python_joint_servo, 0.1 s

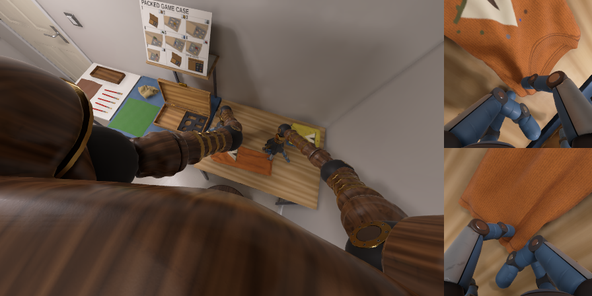R joints 35 41 -101 53 62 -73 30, 544 -218 27, -33 0 -95, 94 -2 -33, 21, tips 0 -21 176, -26 0 114, 0 20 179, -145 0 158. L joints -40 46 106 50 -68 -70 -23, 559 176 32, -32 0 -95, -95 2 32, 22, tips 0 21 176, -26 0 114, 0 -20 179, -140 0 160. Torso joints 689. Base. Head 18 69. Camera 92 16 1128, 34 12 -93, 31 -95 0
right.servo_j([0.618, 0.724, -1.755, 0.918, 1.086, -1.266, 0.530])
right.gripper.move(0.021)
right.move_thumb(0.000, -0.021, 0.176)
right.move_index(-0.026, 0.000, 0.114)
right.move_middle(0.000, 0.020, 0.179)
right.move_ring(-0.145, 0.000, 0.158)
left.servo_j([-0.703, 0.800, 1.850, 0.865, -1.192, -1.218, -0.400])
left.gripper.move(0.022)
left.move_thumb(0.000, 0.021, 0.176)
left.move_index(-0.026, 0.000, 0.114)
left.move_middle(0.000, -0.020, 0.179)
left.move_ring(-0.140, 0.000, 0.160)
torso.move(0.689)
base.move(0.000, 0.000, 0.000)
head.move(0.319, 1.197)

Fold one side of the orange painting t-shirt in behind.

right.servo_j([0.615, 0.725, -1.753, 0.919, 1.076, -1.255, 0.535])
right.gripper.move(0.022)
right.move_thumb(0.000, -0.022, 0.177)
right.move_ring(-0.146, 0.000, 0.158)
left.servo_j([-0.705, 0.801, 1.849, 0.869, -1.181, -1.203, -0.406])
